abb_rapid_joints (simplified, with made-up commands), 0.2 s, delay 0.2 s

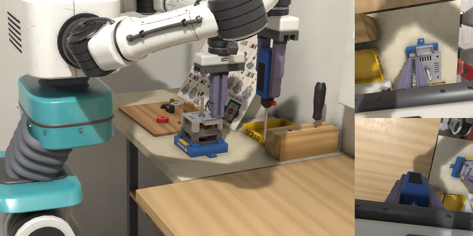R joints 120 53 -102 102 -70 99 -132, 438 -273 244, 0 0 -100, 1 100 0, 42. L joints 97 8 -96 84 -83 86 -14, 451 -20 109, 0 0 -100, -100 0 0, 8. Torso joints 329. Base. Camera -267 -1302 575, 40 86 -31, 91 -42 2
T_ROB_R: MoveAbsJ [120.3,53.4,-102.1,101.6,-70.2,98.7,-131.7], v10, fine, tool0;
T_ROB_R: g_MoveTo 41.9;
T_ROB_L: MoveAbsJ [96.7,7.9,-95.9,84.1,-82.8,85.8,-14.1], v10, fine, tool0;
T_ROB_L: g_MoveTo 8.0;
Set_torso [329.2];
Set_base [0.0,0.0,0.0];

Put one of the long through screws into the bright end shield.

T_ROB_R: MoveAbsJ [120.3,53.3,-102.0,101.5,-70.1,98.8,-131.7], v10, fine, tool0;
T_ROB_R: g_MoveTo 27.8;
T_ROB_L: MoveAbsJ [96.5,7.9,-96.1,84.1,-83.0,85.6,-14.2], v10, fine, tool0;
T_ROB_L: g_MoveTo 23.0;
Set_base [-0.1,0.0,0.0];
